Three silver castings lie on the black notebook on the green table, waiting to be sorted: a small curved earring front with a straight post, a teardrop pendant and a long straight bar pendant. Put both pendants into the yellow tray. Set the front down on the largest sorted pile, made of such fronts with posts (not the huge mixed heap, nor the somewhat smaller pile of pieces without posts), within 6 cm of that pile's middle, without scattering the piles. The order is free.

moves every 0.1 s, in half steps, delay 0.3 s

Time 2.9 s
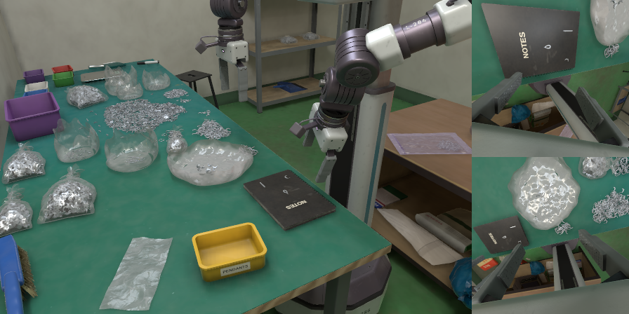C529 R495584489500600500456500590104e464479528 L541614444488592536493463593104e600520397

L455492540488554511500e390490509
L460490524485552510500e395476511
L464488513484550509500e399468512
L467486502480548507500e404462515
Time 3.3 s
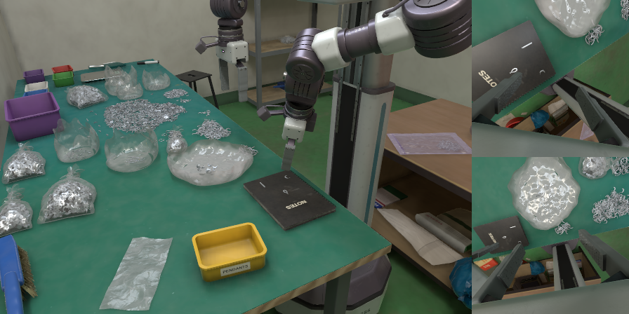C529 R495584489500600500456500590104e464479527 L529614458494593537532467589104e577524398

L471486491478544506500e414460517
L473486484478540506500e425458518
L476486479480536504500e435456517
L477484477480532504500e441456518
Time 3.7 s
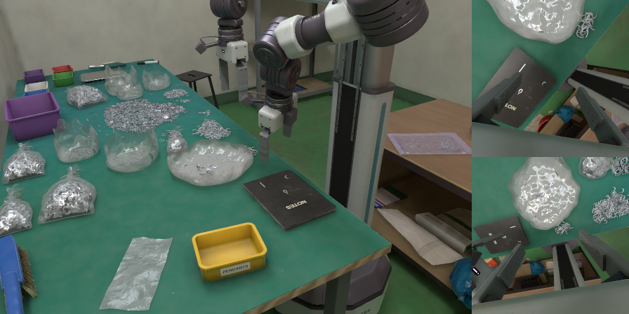C529 R495584489500600500456500590104e464479527 L521612461499596527564480574104e557518400

L480484475481526503500e451460517
L483484475483522502500e458464516
L486486478486518502500e468472515
L488488484489514502500e475476511
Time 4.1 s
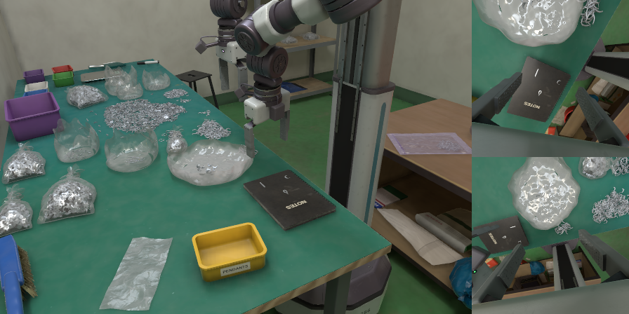C529 R495584489500600500456500590104e464479527 L516610456501599512582492557104e543509403

L492492488491510502500e482486510
L498496494e490492506
Le496498504
hold
